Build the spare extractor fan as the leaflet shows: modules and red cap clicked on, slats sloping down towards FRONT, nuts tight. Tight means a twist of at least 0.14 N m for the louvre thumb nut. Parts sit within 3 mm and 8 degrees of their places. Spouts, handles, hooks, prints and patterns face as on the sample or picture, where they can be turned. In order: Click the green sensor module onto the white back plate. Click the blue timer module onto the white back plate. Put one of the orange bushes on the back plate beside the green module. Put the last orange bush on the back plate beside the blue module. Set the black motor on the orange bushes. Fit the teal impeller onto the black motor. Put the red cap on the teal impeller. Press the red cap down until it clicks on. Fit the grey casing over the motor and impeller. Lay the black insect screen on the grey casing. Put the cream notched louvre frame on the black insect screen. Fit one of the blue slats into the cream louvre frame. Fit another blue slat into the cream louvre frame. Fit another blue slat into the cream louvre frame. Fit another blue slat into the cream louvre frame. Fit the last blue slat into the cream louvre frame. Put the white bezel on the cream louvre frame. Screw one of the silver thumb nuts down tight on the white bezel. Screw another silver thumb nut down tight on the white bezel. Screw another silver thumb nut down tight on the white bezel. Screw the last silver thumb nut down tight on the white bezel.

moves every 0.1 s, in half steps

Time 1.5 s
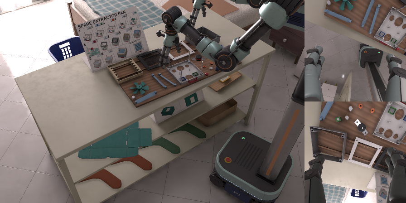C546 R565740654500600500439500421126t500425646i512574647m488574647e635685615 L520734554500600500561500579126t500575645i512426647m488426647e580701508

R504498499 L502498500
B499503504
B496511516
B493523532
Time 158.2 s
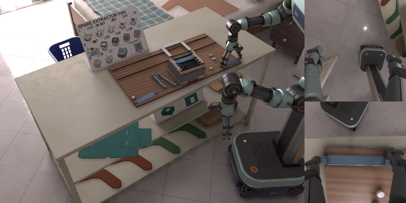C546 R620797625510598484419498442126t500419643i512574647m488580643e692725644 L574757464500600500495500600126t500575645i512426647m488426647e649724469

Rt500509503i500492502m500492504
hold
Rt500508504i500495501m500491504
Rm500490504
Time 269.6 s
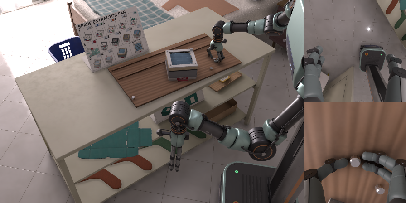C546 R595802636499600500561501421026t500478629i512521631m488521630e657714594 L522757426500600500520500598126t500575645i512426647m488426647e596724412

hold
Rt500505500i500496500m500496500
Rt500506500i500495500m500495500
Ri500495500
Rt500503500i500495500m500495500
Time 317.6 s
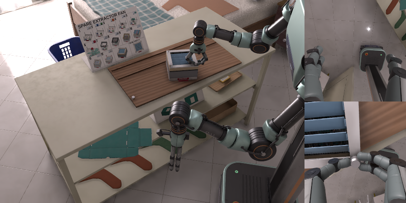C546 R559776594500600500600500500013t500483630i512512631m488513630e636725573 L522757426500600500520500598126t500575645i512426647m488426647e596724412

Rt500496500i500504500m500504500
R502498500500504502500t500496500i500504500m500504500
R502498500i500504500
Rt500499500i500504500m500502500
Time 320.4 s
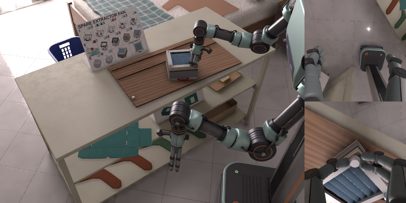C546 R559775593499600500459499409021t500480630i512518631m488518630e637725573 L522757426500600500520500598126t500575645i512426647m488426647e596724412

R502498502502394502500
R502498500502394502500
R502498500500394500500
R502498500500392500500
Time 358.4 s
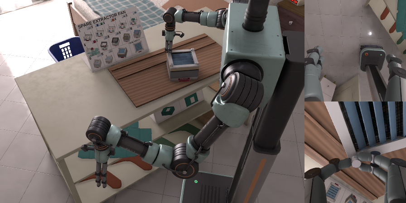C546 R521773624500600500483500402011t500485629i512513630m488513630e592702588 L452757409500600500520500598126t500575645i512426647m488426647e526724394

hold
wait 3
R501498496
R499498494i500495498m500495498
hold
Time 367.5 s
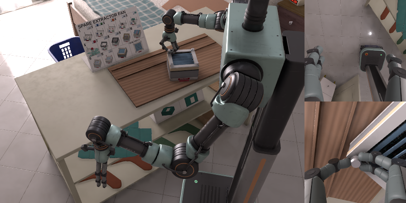C546 R521776624500600500580500440013t500484629i512514629m488514630e590704586 L452757409500600500520500598126t500575645i512426647m488426647e526724394

R503496497500584500500
R503496497500600500500t500503499i500499500m500498499
R503496497502606500500m500498499
R502496498502606500500t500504499i500497500m500497499
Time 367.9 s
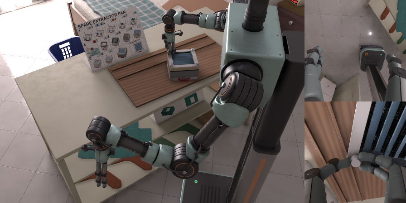C546 R521776624500600500524500403013t500484629i512514630m488514630e590704586 L452757409500600500520500598126t500575645i512426647m488426647e526724394

R502496498500608500500t500504498i500497499
R502496498500604500500t500505497
R502496498500606500500t500504498
R501496496500606502500
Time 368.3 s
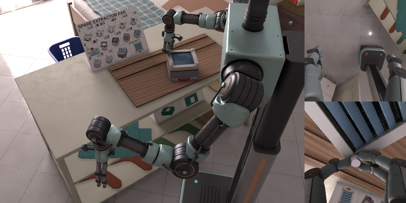C546 R521776624500600500447500415012t500484629i512514630m488513630e590704586 L452757409500600500520500598126t500575645i512426647m488426647e526724394

R502496498500604502500
R502496498500606500500t500505497i500496498m500498499
R502496498500606500500t500506497
R502496498500606500500t500505498
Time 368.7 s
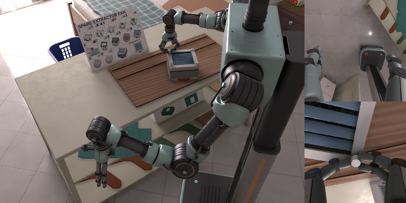C546 R521776624500600500403499477012t500484629i512514630m488513630e591704586 L452757409500600500520500598126t500575645i512426647m488426647e526724394

R500496498500606500500t500505497
R500496498500608500500
R500496498500608500500i500495498
R502496500500606500500
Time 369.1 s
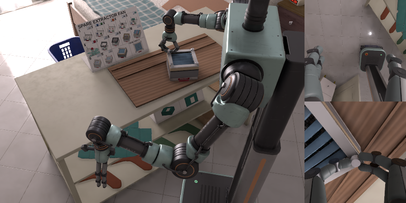C546 R521776624499600500415499553012t500484629i512514630m488513630e591704586 L452757409500600500520500598126t500575645i512426647m488426647e526724394

R502496500500606500500
R502496500500606500500
R502496498500604498500
R502496498500606500500
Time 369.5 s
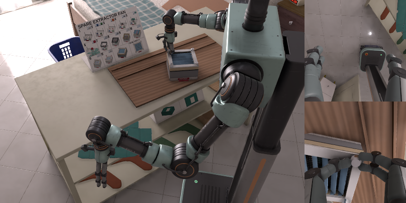C546 R521776624499600500467500594012t500484629i512514630m488513630e590704586 L452757409500600500520500598126t500575645i512426647m488426647e526724394

R502496498500608500500t500504498i500496498m500499499
R503496497498606500500m500498499
R503496497498604500500t500505497i500495497
R504496499500606500500t500503498i500496498m500499500
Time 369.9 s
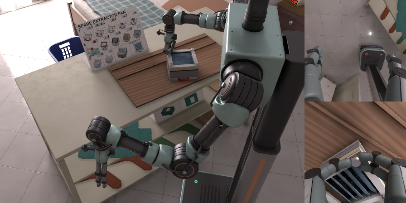C546 R521776624499600500543500590012t500484629i512514630m488513630e590704586 L452757409500600500520500598126t500575645i512426647m488426647e526724394

R503496497500608500500t500504498
R503496497500608500500m500498499
R503496497500606500500
R502496498500604500500t500501499i500499499m500500499
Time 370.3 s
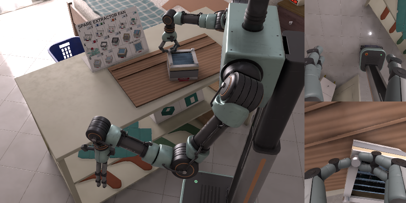C546 R521776624500600500597500523012t500484629i512514630m488513630e590704586 L452757409500600500520500598126t500575645i512426647m488426647e526724394

R501496496500598500500t500499500i500501500m500501500
R503496495500564500500t500498500i500502500m500503500
Rt500497500i500504500m500504500
hold
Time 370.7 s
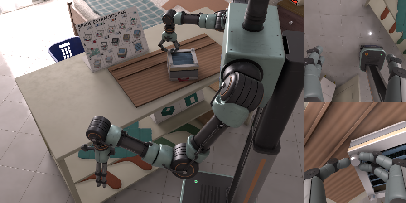C546 R521776624500600500597500476017t500482630i512516630m488515630e590704586 L452757409500600500520500598126t500575645i512426647m488426647e526724394

Rt500498499i500502500
R502496500500492500500t500499500
R502496502500456500500m500501500
R502496502500418502500
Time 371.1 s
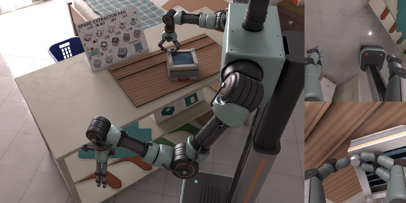C546 R521775624500600500599500490021t500480629i512518630m488517630e590704586 L452757409500600500520500598126t500575645i512426647m488426647e526724394

R502496500500400502500
R503496497500394500500m500501501
R502498498500392500500
R502498498500392500500
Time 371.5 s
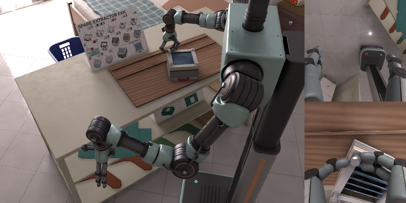C546 R521775624500600500579500561021t500480630i512518630m488518630e590703587 L452757409500600500520500598126t500575645i512426647m488426647e526724394

R502498498500394500500
R502496498500396500500
R502498498500394502500
R502498500500394502500
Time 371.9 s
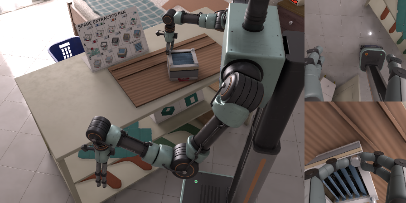C546 R521775624500600500523500597021t500480630i512518630m488518631e590703586 L452757409500600500520500598126t500575645i512426647m488426647e526724394

R504496499502394500500
R502496498502396500500
R502498498500394500500
R502498498500394500500
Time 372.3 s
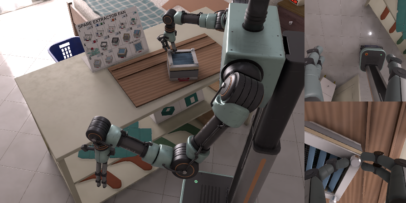C546 R521775624500600500447500585021t500480630i512518630m488518631e590704586 L452757409500600500520500598126t500575645i512426647m488426647e526724394

R502498498500396500500
R502496498500394500500
R502496498500394500500
R502496500500392500500
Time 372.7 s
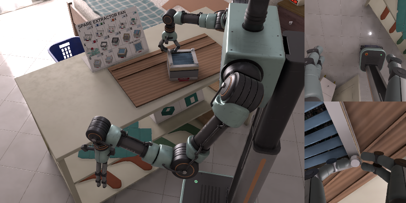C546 R521775624500600500401500513021t500480630i512518630m488518631e590704586 L452757409500600500520500598126t500575645i512426647m488426647e526724394

R504498499500394500500
R503498497500394502500
R502498498500394502500
R502498498500394500500
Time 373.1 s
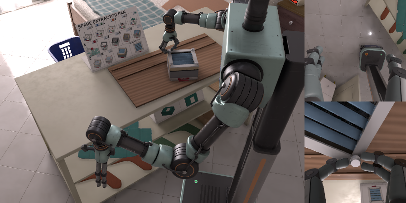C546 R521775624499600500416499446021t500480630i512518630m488518631e591703587 L452757409500600500520500598126t500575645i512426647m488426647e526724394

R502498498502396500500
R502496498502396500500
R502496498500394500500
R502496498500394500500
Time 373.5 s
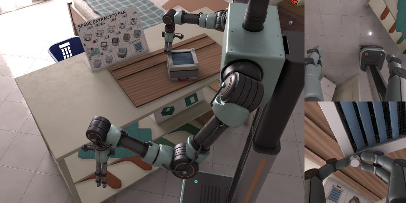C546 R521775624500600500487500401021t500480630i512518630m488518631e590703587 L452757409500600500520500598126t500575645i512426647m488426647e526724394

R502498498500392500500
R502498498500394500500t500505500i500496501m500496500
R502498498500396500500m500495500
R502498500500402502500t500502500i500495500m500495500
